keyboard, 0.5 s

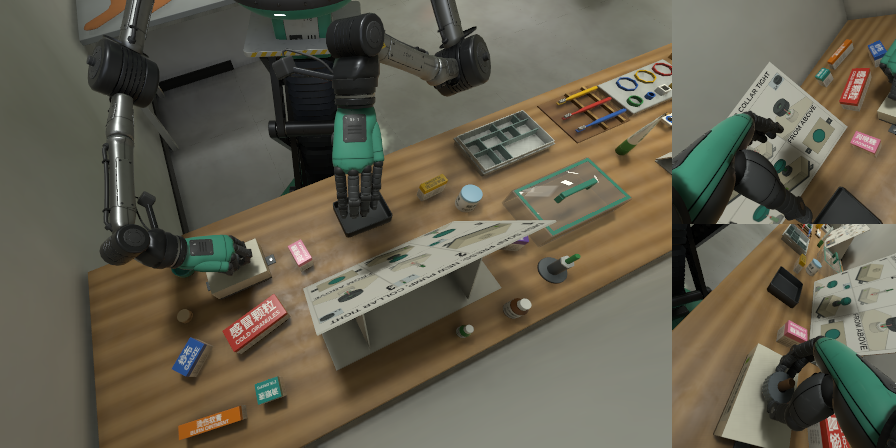R -264 634 240, -1 100 1, 96 1 28, 34, tips 15 22 124, 24 72 126, 6 71 126, -10 43 56, -22 42 51. L 0 451 314, 0 100 1, 0 -1 100, 96, tips 15 12 123, 21 -106 124, 4 -106 125, -13 -107 122, -28 -104 102. Base. Camera 1517, -4 89 46, 100 4 0

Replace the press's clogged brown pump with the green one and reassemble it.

R> f5 s1 e11 z7 thumb 0 -18 3 index 1 11 1 middle 0 10 2
